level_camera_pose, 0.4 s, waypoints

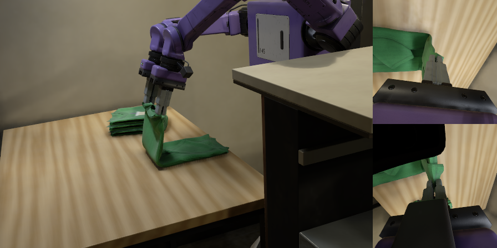R -148 352 1305, -32 94 -12, -88 -34 -33, 8. L -104 352 1185, -32 94 -12, -88 -34 -33, 3. Base. Camera 526, -3 32 95, 100 8 0
R463588576468594488412466467008 L474588546468594488412466467003 B500500500

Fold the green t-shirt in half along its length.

R455588573468594488412465467008 L466588543467594488412465467002 B470500500
